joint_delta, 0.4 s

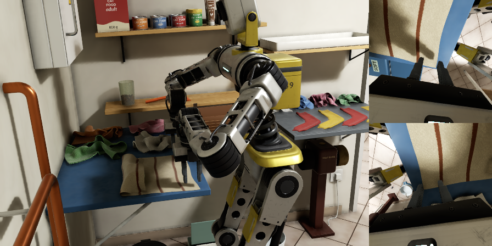R joints 57 45 -84 134 60 -93 -3, 270 -131 33, 0 0 -100, 100 1 0, 37. L joints 55 44 -84 135 59 -94 -1, 264 128 32, 0 0 -100, -100 -1 0, 35. Torso joints 445. Base. Camera 418 1219 588, -12 -94 -31, -99 14 -5

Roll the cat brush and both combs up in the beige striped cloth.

R482499485481472519490500 L482498485481471519490500 B500500500
